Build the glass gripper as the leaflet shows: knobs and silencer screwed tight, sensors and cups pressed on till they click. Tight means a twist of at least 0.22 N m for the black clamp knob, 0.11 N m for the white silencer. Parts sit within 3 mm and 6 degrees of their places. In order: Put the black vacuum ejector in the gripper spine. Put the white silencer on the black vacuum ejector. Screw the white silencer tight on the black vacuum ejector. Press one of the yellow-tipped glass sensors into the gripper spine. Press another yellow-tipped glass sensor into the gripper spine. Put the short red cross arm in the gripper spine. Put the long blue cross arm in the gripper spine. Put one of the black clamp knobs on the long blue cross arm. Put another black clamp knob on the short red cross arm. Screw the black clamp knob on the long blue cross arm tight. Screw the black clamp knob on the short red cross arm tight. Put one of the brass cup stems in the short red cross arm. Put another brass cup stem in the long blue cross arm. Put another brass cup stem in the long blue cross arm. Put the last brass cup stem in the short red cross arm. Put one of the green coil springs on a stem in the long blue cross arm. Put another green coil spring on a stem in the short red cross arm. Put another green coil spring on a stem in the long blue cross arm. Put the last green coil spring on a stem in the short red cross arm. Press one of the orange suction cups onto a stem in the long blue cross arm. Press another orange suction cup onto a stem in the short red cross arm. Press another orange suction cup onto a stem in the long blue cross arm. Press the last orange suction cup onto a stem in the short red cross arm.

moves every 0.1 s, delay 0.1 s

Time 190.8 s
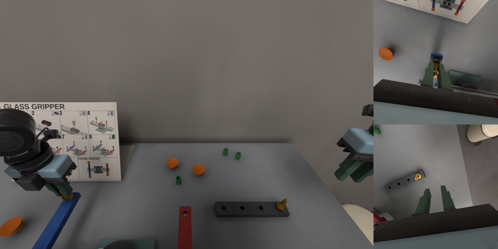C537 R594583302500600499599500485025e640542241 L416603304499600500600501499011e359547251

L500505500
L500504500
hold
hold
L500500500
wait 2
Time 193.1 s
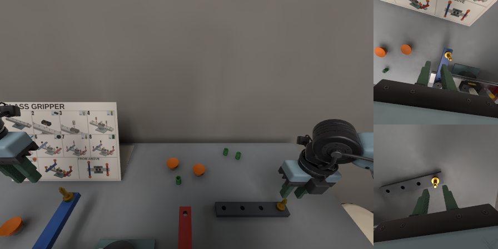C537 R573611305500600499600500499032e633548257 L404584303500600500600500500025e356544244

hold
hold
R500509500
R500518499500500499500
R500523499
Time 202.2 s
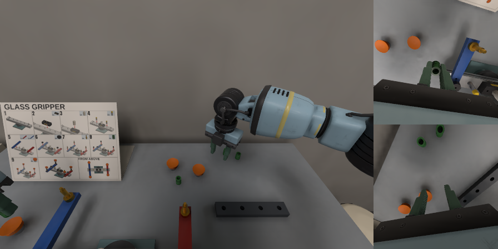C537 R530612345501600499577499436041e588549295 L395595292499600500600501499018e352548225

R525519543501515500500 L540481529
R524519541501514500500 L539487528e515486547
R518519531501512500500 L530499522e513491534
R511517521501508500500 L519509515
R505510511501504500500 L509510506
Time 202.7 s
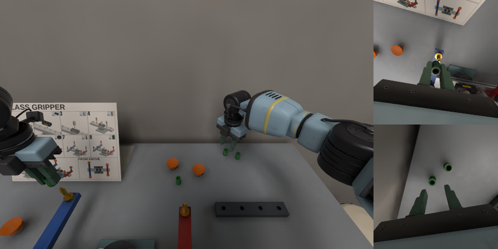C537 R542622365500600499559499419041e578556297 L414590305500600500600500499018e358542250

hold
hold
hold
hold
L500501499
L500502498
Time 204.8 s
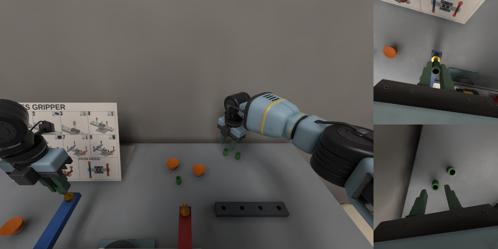C537 R543624367500600500557500418041e576557298 L415598305500600500600500499018e359545251

L500506500
L500505500501500501500
L500504500
L500505500
L500505500
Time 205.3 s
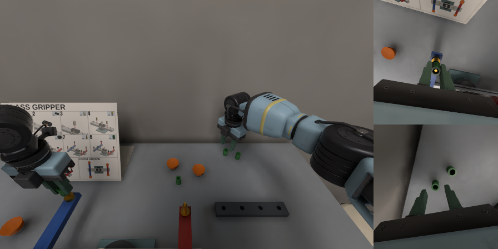C537 R543624367500600500557500418041e576557298 L415601305499600501600501499018e359546251

L500505500
L500505500
L500505500
L499505500
L499505500
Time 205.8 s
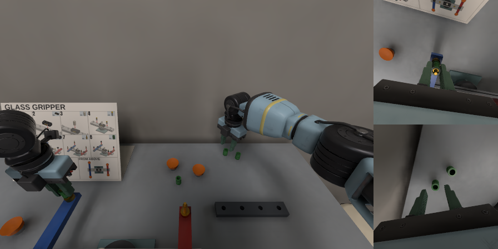C537 R543624367500600500557500418041e576557298 L415603305499600501600501499018e359547251

L500505500
hold
hold
L500500500
hold
hold
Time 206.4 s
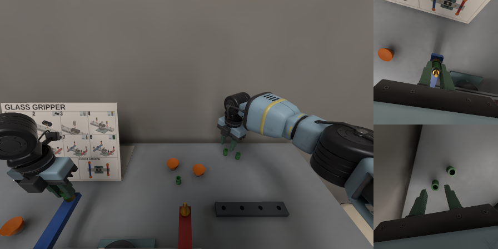C537 R543624367500600500557500418041e576557298 L415605305499600501600501499018e359547251

hold
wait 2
R499511500
R499521500499500500500
R499525500
R499520501
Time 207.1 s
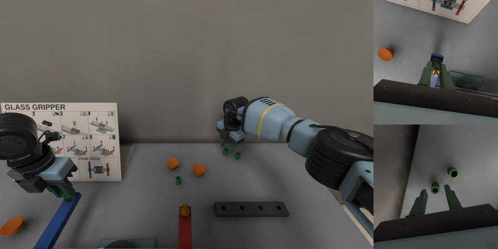C537 R542629367500600499557499418041e574560298 L415605305499600501600501499018e359547251

R500512500
hold
R500500500
R500500500500500500460 L500500500500500500516
hold
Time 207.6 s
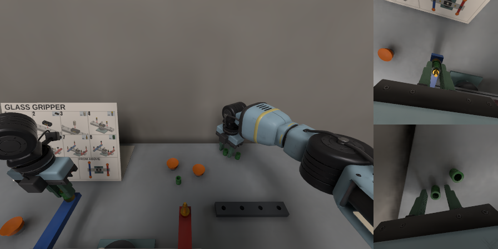C537 R542634367500600499557499418041e572563298 L415605305499600501600501499018e359547251

R500500500
hold
hold
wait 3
R500487500 L500487500
R500474500501500499500 L500473500499500499500
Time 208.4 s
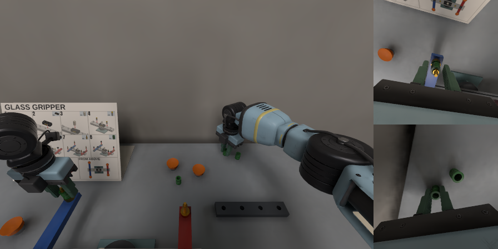C537 R542634367500600499557499418020e572563298 L415605305499600501600501499034e359547251

R500468500 L501467500
R500473500 L501472499
R500484500 L500483500
R500495500
hold
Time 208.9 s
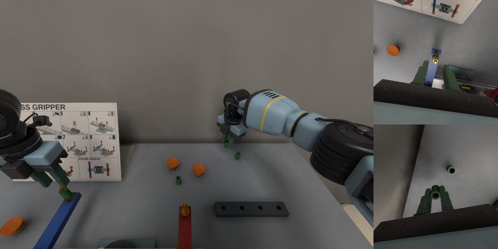C537 R542621367501600500557500418020e575556298 L415591305500600500600500499034e359544252

hold
B499500499
B492502491
B480506476
B465511460
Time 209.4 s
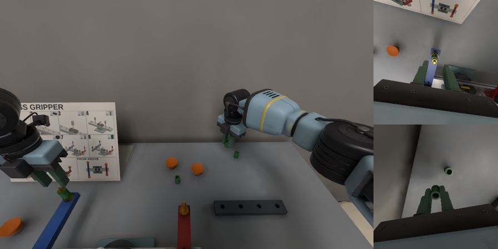C538 R542621367501600500557499418020e574556299 L415592304500600500600500499034e358544250

B453515447
B446518438
B444519435
B447518437
B453515445
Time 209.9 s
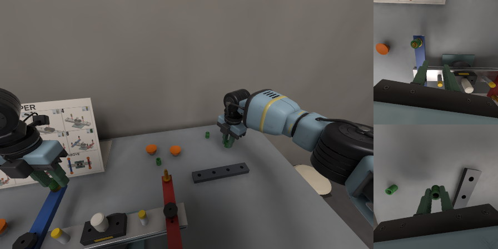C537 R542621367501600500557500418020e574556303 L415591305500600500600500499034e358544252

B463512456
B476507471
R500502502499500500500 B490503488
hold
hold
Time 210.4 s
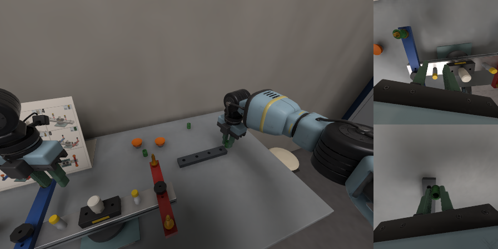C537 R542621367501600500557500418020e576556299 L415591305500600500600500499034e359544252

hold
hold
hold
hold
hold
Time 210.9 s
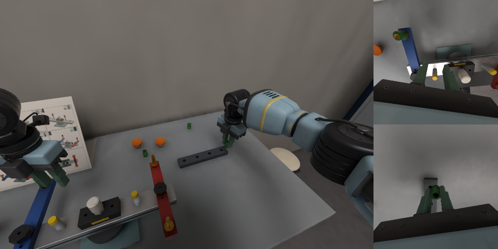C537 R542621367501600500557499418020e575556298 L415591305500600500600500499034e359544252

R493495490500495500500
R485490478500490500500
R478485468500485500500
R474483461500482501500
R472482458499481501500
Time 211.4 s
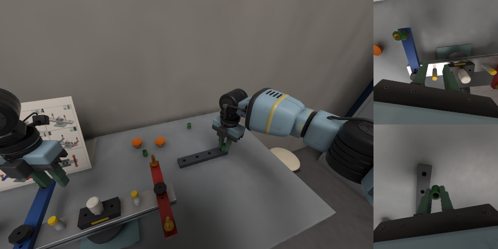C537 R535617357501600500570500429020e582554297 L415591305500600500600500499034e359544252

R472482458499481500500
R471482458499481500500
R471482458500480500500
R471482458500480500500
R470482457499480500500
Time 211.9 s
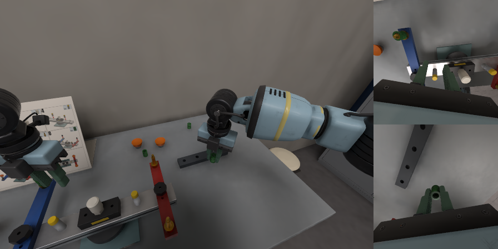C537 R520607334501600501591500458020e587549295 L415591305500600500600500499034e359544252

R470482457499481500500
R471482458500481500500
R471482458500480500500e483488504
R472482458499480500500e480487504
R472482459499481500500e477489504
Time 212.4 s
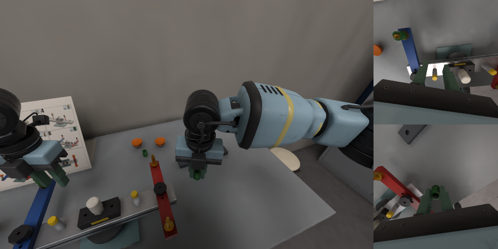C537 R504597311501600501600499494020e581543297 L415591305500600500600500499034e359544252

R471483459500482500500e475488503
R471484458500481500500
R472486459499481500500
R479498469499486500500
R487508482500491500500
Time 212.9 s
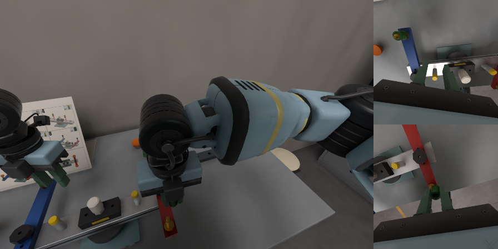C537 R489590290501600500596499528020e567538299 L415592305500600500600500499034e359544252

R495509492
hold
hold
hold
R500501500
R500502499
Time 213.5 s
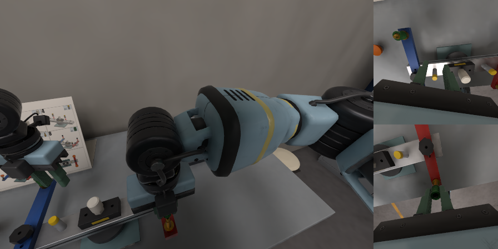C537 R487592286501600500594499533020e563539299 L415592305500600500600500499034e359544252

R500503498
R501504497
R501504496
R500504498
R500505499
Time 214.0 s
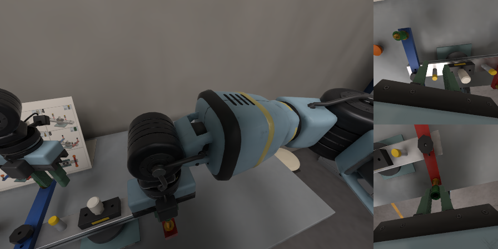C537 R487594285501600500594499533020e563540299 L415592305500600500600500499034e359544252

R500505500
R500505500
R500505500
R500505500
R500505500
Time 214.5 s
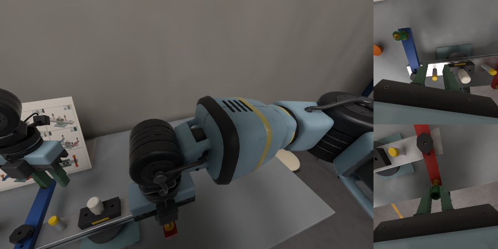C537 R487597285501600500594499533020e563542299 L415592305500600500600500499034e359544252

R500505500
R500505500
R500505500
R500506500
R500505500
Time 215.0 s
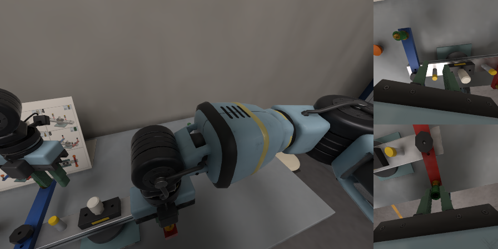C537 R487600285501600500594499533020e563543300 L415592305500600500600500499034e359544252

R500505500
R500505500
R500505500
R500505500
R500505500
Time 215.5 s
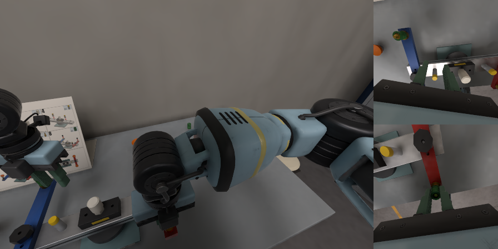C537 R487602285501600500594499533020e563545300 L415592305500600500600500499034e359544252

R500505500
R500505500
R500505500
R500505500
R500505500
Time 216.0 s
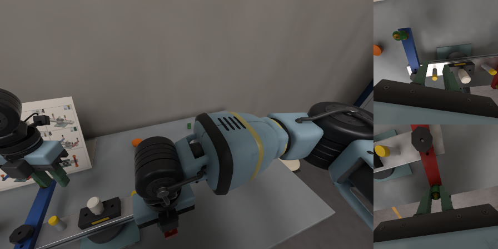C537 R487605285501600500594499533020e563546300 L415592305500600500600500499034e359544252

hold
R500500500
hold
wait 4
R500500501499500500514
hold
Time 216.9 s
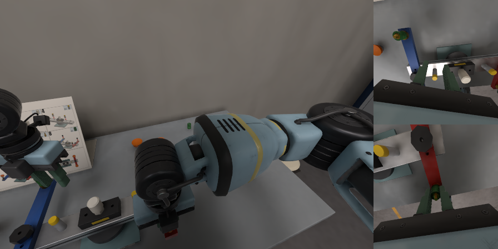C537 R487606285501600500594499533020e563547300 L415592305500600500600500499034e359544252

hold
hold
R500491500 L503502504500499500507
R500474500 L508507514500498500500
R507463501 L514512525500496500500
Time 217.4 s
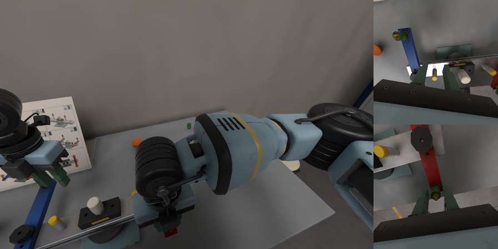C537 R487604285501600499594500533034e563546300 L416592306500600500600500500037e359544252

R521466504500502500500 L520517534500495500500
R535476506500505500500 L524519540501494500500
R546487508500506500500 L525519541500493500500
R552494509500506500500 L525519541500493500500e529505536
R554497509499507500500e555500484 L524520541501493500500e531504533
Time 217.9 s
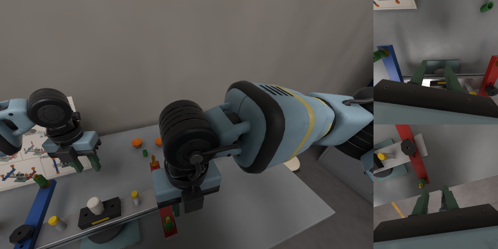C537 R501590287500600499596500527034e577539298 L427601323500600500600500509041e370547270

R554498509499507500500e554499479 L524520542501493500500
R553498509500507499500 L524519542501493500500
R553498509500507499500 L524521541501494500500
R553497509500507500500 L524519541501494500500
R553497509500507500500 L525520542501493500500
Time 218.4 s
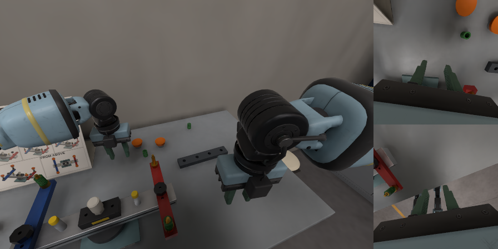C537 R529588292500600499599500515034e606540286 L440612345500600500598500522041e389551287

R554498509500507499500 L525520542501493500500
R554498509500507499500e536502462 L521519536500494500500
R553497509500507499500e533501461 L515518527501496500500
R553497509500507499500e529502461 L509514516501498500500
R553497509500507500500e524503462 L503507507501499500500
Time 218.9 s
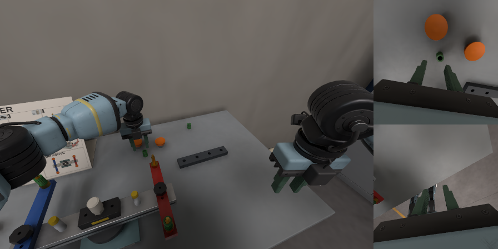C537 R558587297500600499600500502034e628542265 L452622365500600500595500532041e414557297

R553497509500507500500
R553497509500507499500
R548498508500507499500
R538498506500506500500
R525499504
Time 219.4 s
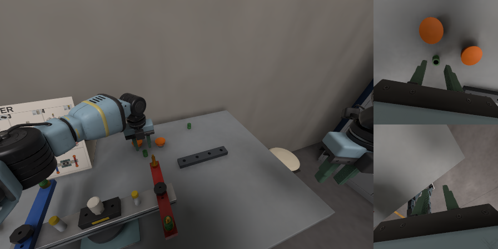C537 R586585302500600499599500489034e638544247 L453624366500600500594500533041e417559298

R512499502500501499500
hold
hold
hold
L501511500
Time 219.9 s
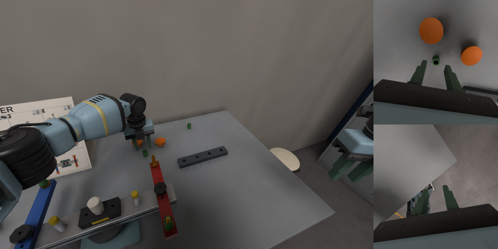C537 R593585303500600498599500486034e640545243 L453624366500600501594500533041e417559298

L501521501
L500525501
L499521501
L500513500
hold
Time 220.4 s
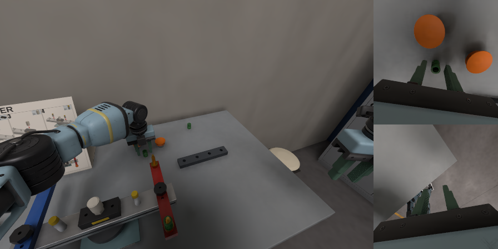C537 R593585303500600498599500486034e640545243 L453633367500600500594500533041e420563298

hold
L500499500500500500460
hold
L500500500
hold
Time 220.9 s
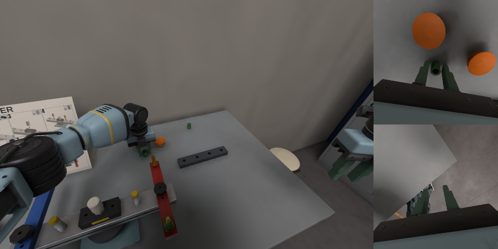C537 R593585303500600498599500486034e640545243 L453634367500600500594500533023e420564298

hold
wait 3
L500490500e497491501
L500477500
R500500500 L500464500
L501457499
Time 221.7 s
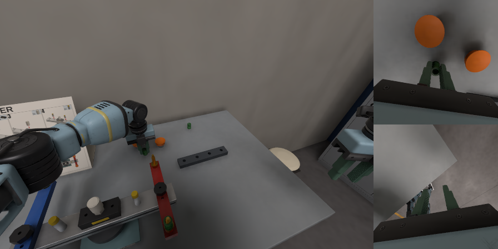C537 R593585303500600498599500486034e640545243 L453629367500600501594500533019e418561298

L500452500
L500454500
L501464500
L500474500e501484501
L500487500
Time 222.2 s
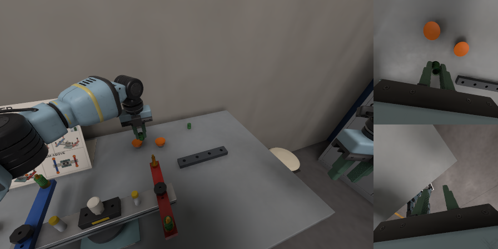C537 R593585303500600498599500486034e640545243 L453607367500600501594499533019e415550298

hold
hold
L500500500
hold
B501498506
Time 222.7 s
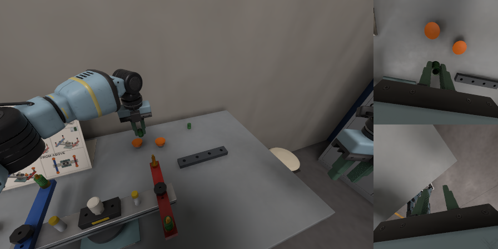C537 R593585303500600498599500486034e640545243 L453603367500600500594500533019e416548298

B503495518
B505492531
B506489543
B508486553
B509483562
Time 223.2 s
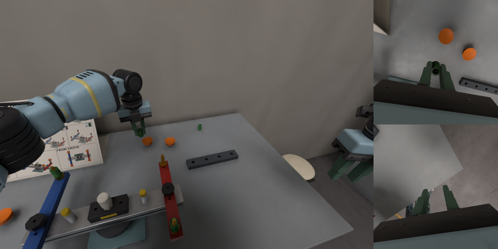C537 R593585303500600498599500486034e640545240 L453603367500600501594500533019e417548300

B511482569
B512481574
B512480576
B512480576
B512481574
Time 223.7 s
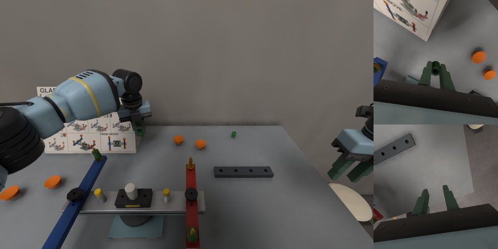C537 R593585303500600498599500486034e640545239 L453603367500600501594500533019e417548300

B511482570
B510483564
B508485556
B507488546
B505491534
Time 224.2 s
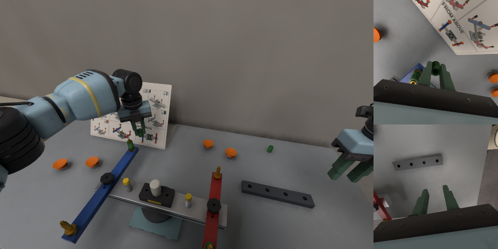C537 R593585303500600498599500486034e639545241 L453603367500600500594500533019e416548299

B503494522
B501498510
hold
hold
hold
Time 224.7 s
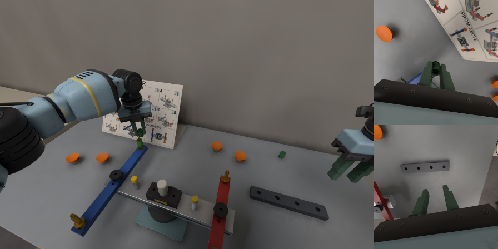C537 R593585303500600498599500486034e640545244 L453603367500600500594500533019e416548298

hold
R503507512500504500507 L499489496500501500500
R505515525501508500500 L497477490500503500500
R506522536501512500500 L494469480500505500500
R508526543501515500500 L493470468499507500500
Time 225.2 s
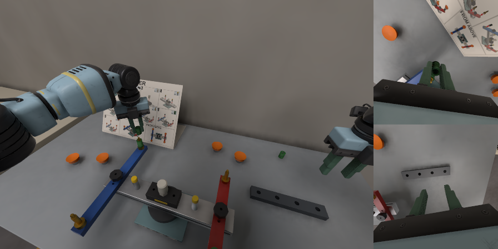C537 R595589310500600499598500478041e639546246 L452597364500600501595500530019e413545297

R509528546500516500500 L490478459499510500500
R509529547500516500500 L488489453499512500500e457494479
R509529547501516500500 L487497450499512500500e458497477
R509528547501516500500e478507532 L487499450499512500500e462499477
R509528547500515499500 L488500450499513500500e466501476
